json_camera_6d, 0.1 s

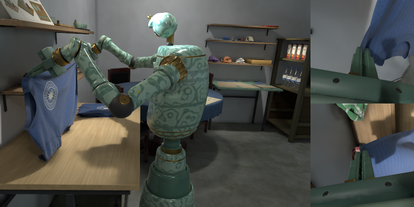R -498 -280 1527, -85 52 9, 53 82 24, 2. L -488 -118 933, -89 45 9, 46 85 26, 3. Base. Camera 1397, 5 -96 -26
{"right": {"position": [-0.498, -0.280, 1.527], "rotation": [-0.049, -0.252, 0.966, 0.527, 0.816, 0.240], "gripper": 0.002}, "left": {"position": [-0.488, -0.118, 0.933], "rotation": [-0.043, -0.275, 0.961, 0.455, 0.850, 0.264], "gripper": 0.003}, "base": [0.000, 0.000, 0.000]}

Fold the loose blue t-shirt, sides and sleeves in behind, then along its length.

{"right": {"position": [-0.498, -0.281, 1.528], "rotation": [-0.049, -0.253, 0.966, 0.525, 0.816, 0.240], "gripper": 0.000}, "left": {"position": [-0.488, -0.118, 0.932], "rotation": [-0.044, -0.275, 0.960, 0.453, 0.851, 0.264], "gripper": 0.000}, "base": [0.000, 0.000, 0.000]}
